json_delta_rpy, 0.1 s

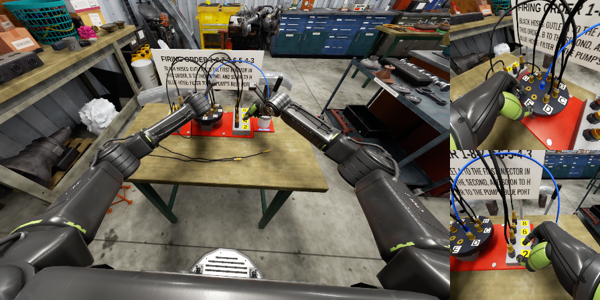R 691 -64 135, 18 55 -82, 95 -33 -1, 15, tips 15 26 124, 15 67 125, 6 44 74, -10 40 65, -22 39 59. L 703 140 136, 50 -29 -82, -54 -84 -3, 15, tips 15 -26 124, 15 -68 125, 6 -44 73, -10 -40 66, -21 -39 60. Base. Head 3 49. Camera 103 4 570, 65 4 -76, 6 -100 0

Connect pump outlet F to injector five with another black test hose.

{"right": {"position": {"x": -5.4, "y": -6.6, "z": -1.0}, "rotation": {"roll": -3.2, "pitch": -0.4, "yaw": 1.0}}, "left": {"position": {"x": -10.2, "y": 10.0, "z": 0.3}, "rotation": {"roll": 2.9, "pitch": 0.8, "yaw": -2.1}, "middle": {"middle_x": 0.1, "middle_y": 1.2, "middle_z": 0.9}}}
